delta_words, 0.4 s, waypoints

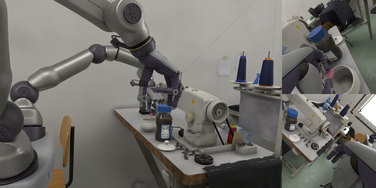R 51 136 655, -1 100 0, 86 1 52, 81, tips 16 3 137, 27 100 138, 5 100 138, -11 30 88. L 71 323 1224, -2 100 -1, -55 0 83, 1, tips 17 -33 113, 25 -69 115, 6 -32 79, -11 -28 71. Camera 394, 0 17 99, 100 -2 0

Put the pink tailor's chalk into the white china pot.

R right 0 close 1t500500500i500500500m500500500r500500499 L down 2 tipaway 0 close 1t501494498i499508495m500500500r500500500
